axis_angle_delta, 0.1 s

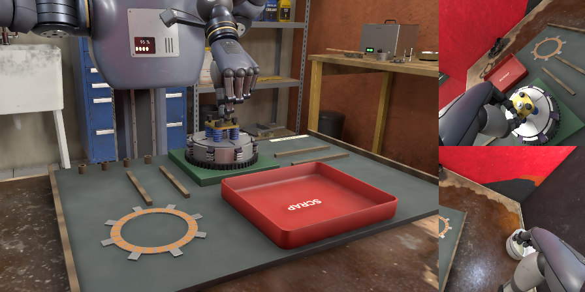R 461 -346 297, 0 0 -100, 92 -39 0, 96, tips 15 -12 123, 21 106 124, 4 106 125, -13 107 122, -28 104 102. L 430 57 108, -1 0 -100, -100 1 1, 0, tips 17 -36 125, 16 -56 125, 7 -45 63, -10 -43 56, -22 -42 51. Camera 1061 -232 268, -87 38 -31, 40 92 2

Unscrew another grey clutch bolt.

right position: 0.0 0.0 -0.1
left position: 0.1 0.0 -0.1; rotation: 0.01 -0.01 1.00 27.5; thumb: 0.1 -1.5 -0.6; index: 0.2 1.3 -0.5; middle: 0.0 0.1 0.0; ring: 0.0 0.0 0.0; little: 0.0 0.0 0.0
